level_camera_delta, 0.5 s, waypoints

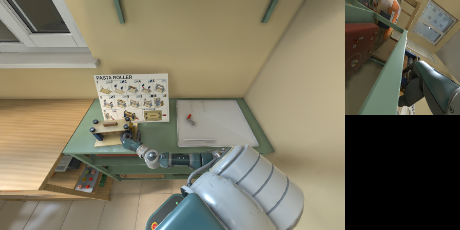R -242 578 344, -25 15 96, -96 -12 -24, 50, tips 15 3 124, 16 93 125, 6 44 74, -10 40 66, -21 39 60. Base. Head -39 50. Camera 619, 0 77 64, 100 0 0

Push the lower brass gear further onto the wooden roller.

R507490506500501500497t500500500i500492500m500500500r500500500l500500500 B500500500
